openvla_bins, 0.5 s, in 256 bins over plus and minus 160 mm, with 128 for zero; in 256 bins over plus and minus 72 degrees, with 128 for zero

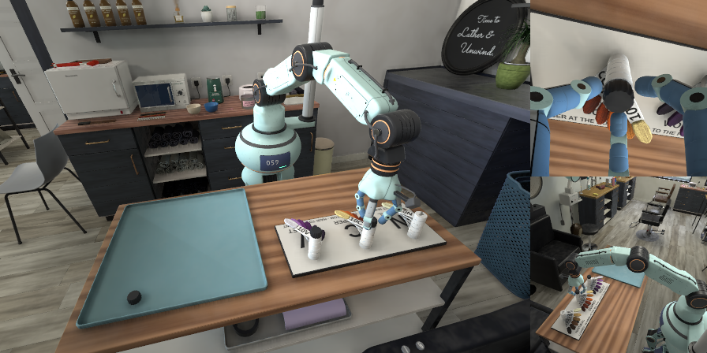R 280 113 661, 3 85 53, -99 -2 10, 36, tips 0 -26 146, 22 13 146, -23 13 146. Base. Camera 567, -3 -85 -53

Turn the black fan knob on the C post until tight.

128 128 128 124 39 72 65 128 128 128 128 128 128 128 128 128 128 128 128
